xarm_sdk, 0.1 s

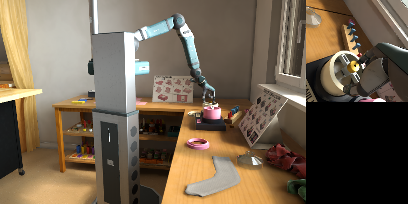R 475 -382 905, 0 0 -100, 72 -70 0, 35, tips 15 14 125, 15 84 126, 6 43 74. Base. Camera -1168 -914 1224, 84 51 -19, 52 -86 -1
arm.set_servo_cartesian([475.1, -381.8, 905.2, 179.9, 0.0, 45.9])
arm.set_gripper_position(307)
arm.move_thumb(15.3, 14.1, 124.5)
arm.move_index(15.4, 84.5, 125.7)
arm.move_middle(6.3, 43.2, 74.3)
base.move(0.0, 0.0, 0.0)

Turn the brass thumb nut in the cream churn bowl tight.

arm.set_servo_cartesian([462.5, -381.9, 905.1, 179.9, -0.1, 44.9])
arm.set_gripper_position(294)
arm.move_thumb(15.4, 13.8, 124.5)
arm.move_index(14.9, 80.8, 125.2)
arm.move_middle(6.3, 43.3, 73.7)
base.move(-0.2, 0.0, 0.0)
